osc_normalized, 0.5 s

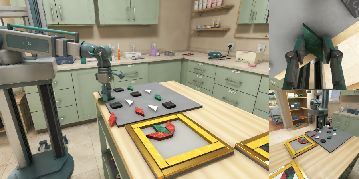R 308 463 32, 0 0 -100, 79 -62 0, 33. Base. Camera 1094 316 346, -88 34 -33, 37 93 -3

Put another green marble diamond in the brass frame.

[0.367, 0.165, 0.209, 0.003, -0.001, 0.127, 0.50, 0.000, 0.000, 0.000]
